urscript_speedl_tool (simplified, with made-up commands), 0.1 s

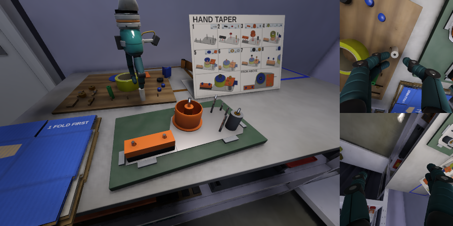R 331 -20 6, 26 94 22, -66 0 75, 126, tips 0 -75 146, 12 74 147, -12 74 147. L -105 167 369, 0 100 0, 45 0 -89, 28, tips 0 23 145, 12 -22 147, -12 -23 147. Base. Head 28 40. Camera 255, 0 64 77, 100 0 0

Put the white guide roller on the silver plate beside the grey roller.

right: speedl(in_tool([0.000, 0.000, 0.000, 0.00, 0.00, 0.00]), a=5)
right: rq_move(0)
right: set_thumb([0.000, 0.000, 0.000])
right: set_index([0.000, 0.000, 0.000])
right: set_middle([0.000, 0.000, 0.000])
left: speedl(in_tool([0.026, -0.010, 0.041, -0.01, 0.00, -0.08]), a=5)
left: rq_move(200)
left: set_thumb([0.000, 0.000, 0.000])
left: set_index([0.000, 0.000, 0.000])
left: set_middle([0.000, 0.000, 0.000])
set_base([0.000, 0.000, 0.00])
set_head([0.00, 0.00])
